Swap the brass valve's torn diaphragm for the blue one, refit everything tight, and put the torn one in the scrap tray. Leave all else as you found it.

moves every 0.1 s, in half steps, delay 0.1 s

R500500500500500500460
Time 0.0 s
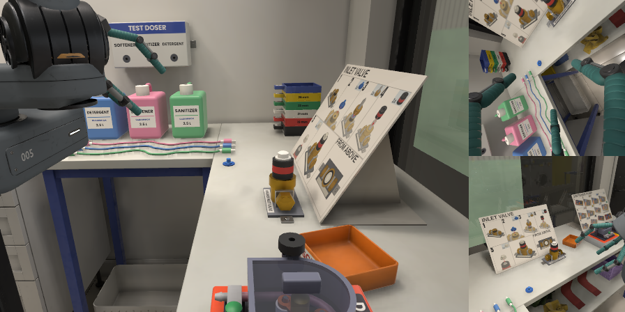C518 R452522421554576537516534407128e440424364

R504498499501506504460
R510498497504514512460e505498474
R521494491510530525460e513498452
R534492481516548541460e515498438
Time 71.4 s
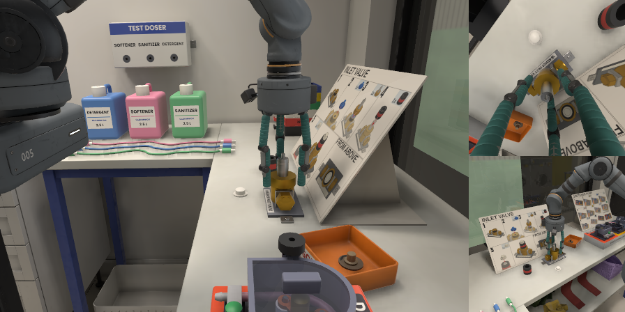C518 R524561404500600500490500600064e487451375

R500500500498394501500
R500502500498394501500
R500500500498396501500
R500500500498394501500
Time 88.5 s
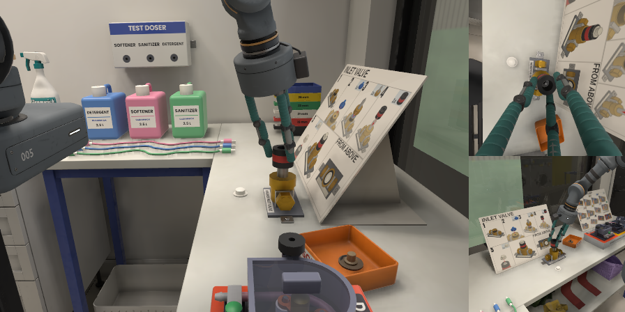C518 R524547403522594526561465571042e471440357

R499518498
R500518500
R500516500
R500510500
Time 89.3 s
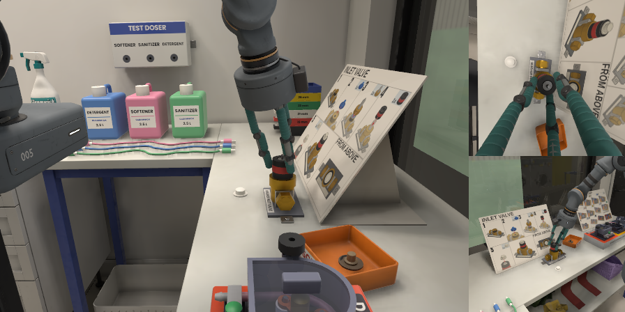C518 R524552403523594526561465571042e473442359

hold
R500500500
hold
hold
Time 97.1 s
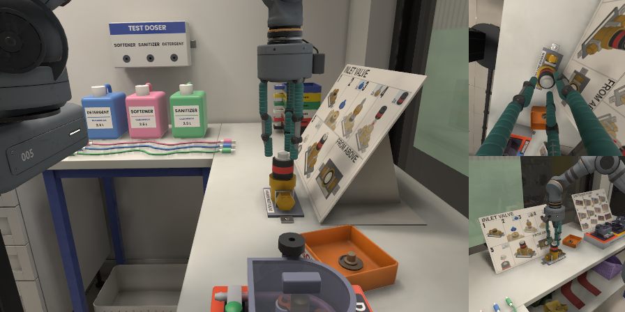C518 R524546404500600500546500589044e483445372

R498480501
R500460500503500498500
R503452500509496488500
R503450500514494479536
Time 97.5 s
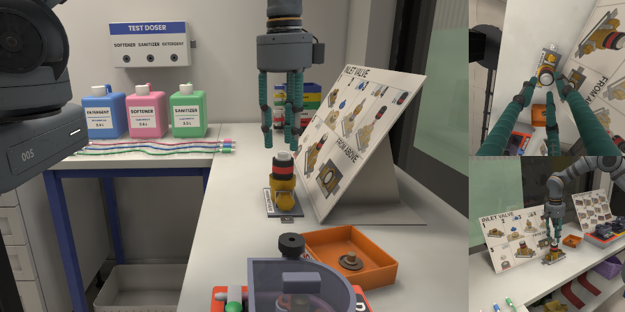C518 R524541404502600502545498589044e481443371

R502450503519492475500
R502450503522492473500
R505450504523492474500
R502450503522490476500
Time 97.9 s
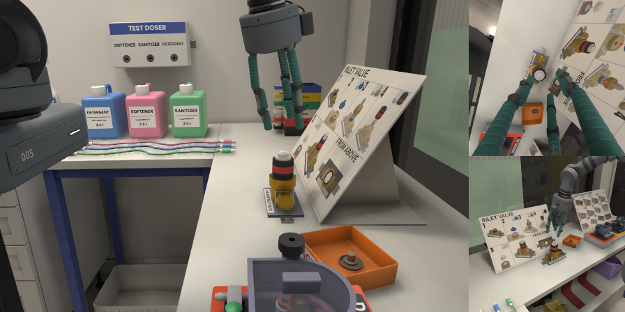C518 R525530405521596517538476589060e469435360

R502452503518492478500
R501456502516494482500
R503472500510496490500
hold
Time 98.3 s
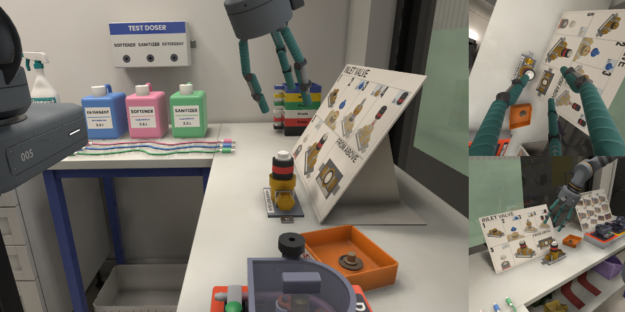C518 R526521405533589530528460587080e458430350

hold
hold
hold
hold
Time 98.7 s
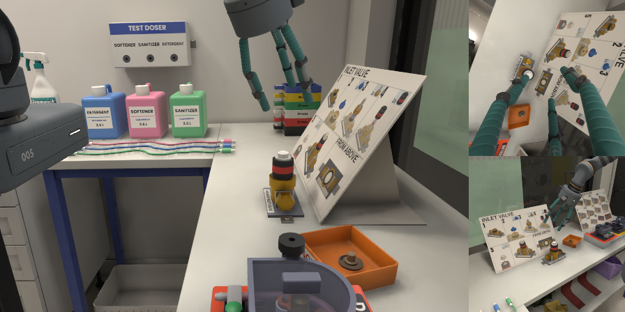C518 R526519405534589532528459587080e457430349

hold
hold
hold
hold
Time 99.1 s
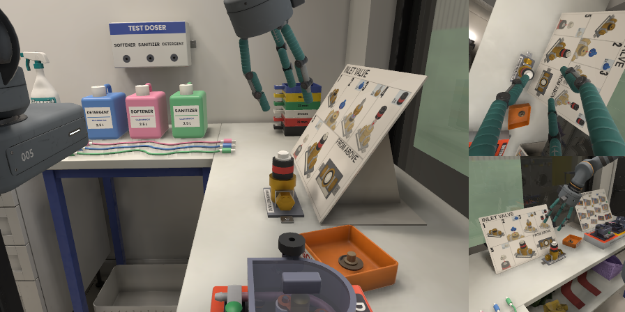C518 R526519405534589532528459587080e457430349

hold
hold
hold
hold
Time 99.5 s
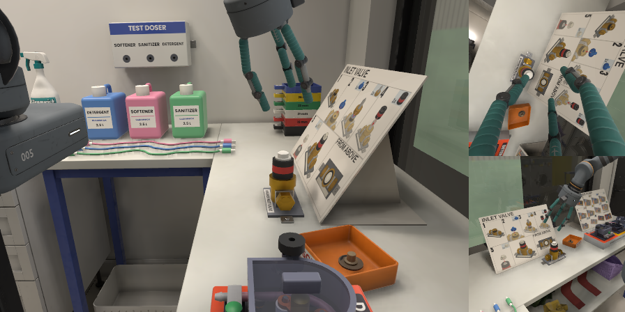C518 R526519405534589532528459587080e457430350

done
